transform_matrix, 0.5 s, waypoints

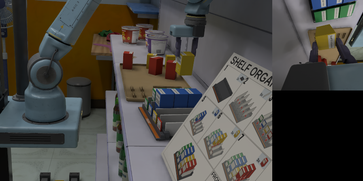R 550 -121 194, 0 0 -100, -99 -15 0, 43. Base. Camera 251 -1193 413, 11 94 -31, 99 -10 6
matrix: 0.149 -0.989 0.000 0.550 -0.989 -0.149 0.003 -0.121 -0.002 -0.001 -1.000 0.194; gripper: 0.043
base: 0.000 0.000 0.000

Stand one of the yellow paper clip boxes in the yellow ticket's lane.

matrix: 0.108 -0.994 0.000 0.564 -0.994 -0.108 -0.005 -0.245 0.005 0.000 -1.000 0.181; gripper: 0.042
